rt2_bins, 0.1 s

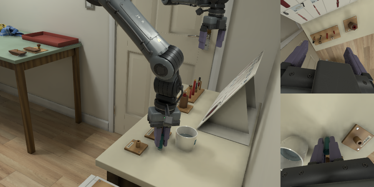R 441 -152 31, -1 0 -100, -31 -95 0, 15. L 205 246 273, 0 0 -100, 0 -100 0, 94. Base. Camera 992 -581 518, -78 47 -41, 50 87 6

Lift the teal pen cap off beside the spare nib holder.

0 128 128 128 128 128 128 173 128 128 128 128 128 128 0 128 128 128
